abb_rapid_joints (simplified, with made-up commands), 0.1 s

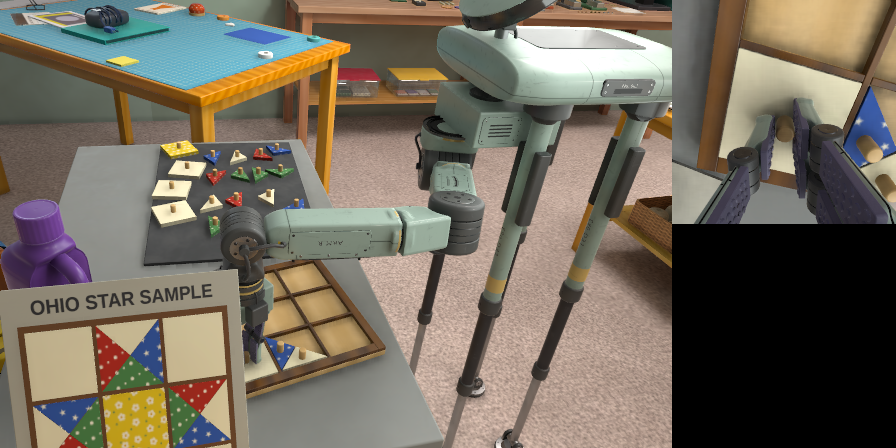R joints -72 101 91 75 79 92 60, 730 341 47, 0 0 -100, -89 -45 0, 13. Torso joints 571. Base. Camera 798 1024 750, -25 -81 -53, -96 25 7
MoveAbsJ [-72.0,100.9,91.0,75.0,79.3,91.8,60.1], v10, fine, tool0;
g_MoveTo 13.2;
Set_torso [571.0];
Set_base [0.0,0.0,0.0];

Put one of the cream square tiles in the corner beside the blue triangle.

g_MoveTo 24.3;
Set_base [0.1,0.2,0.0];
